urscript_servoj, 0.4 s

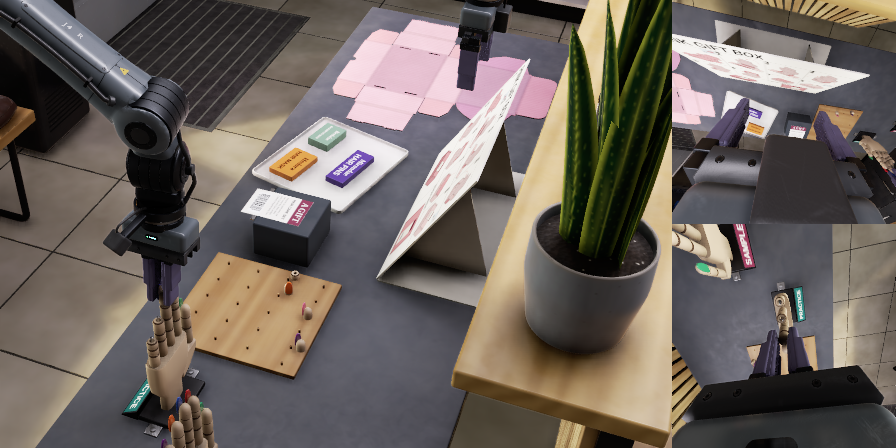R joints 41 95 -76 104 -56 -11 7, 274 -594 229, 0 -12 -99, -100 -1 0, 15. L joints 44 -20 -25 66 10 -114 22, 575 -54 377, 0 0 -100, 0 -100 0, 94. Torso joints 630. Base. Camera 821 -1441 1163, -25 73 -63, 94 35 3
servoj([0.7141, 1.6660, -1.3297, 1.8153, -0.9750, -0.1879, 0.1301]) # right
rq_move(214) # right
servoj([0.7737, -0.3477, -0.4324, 1.1560, 0.1753, -1.9924, 0.3837]) # left
rq_move(0) # left
set_torso([0.630])
set_base([0.000, 0.000, 0.0000])

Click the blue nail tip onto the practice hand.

servoj([0.6956, 1.6430, -1.3472, 1.8120, -0.9422, -0.2075, 0.1389]) # right
rq_move(254) # right
servoj([0.7713, -0.3444, -0.4331, 1.1616, 0.1745, -1.9957, 0.3828]) # left
set_base([0.000, 0.000, -0.0001])
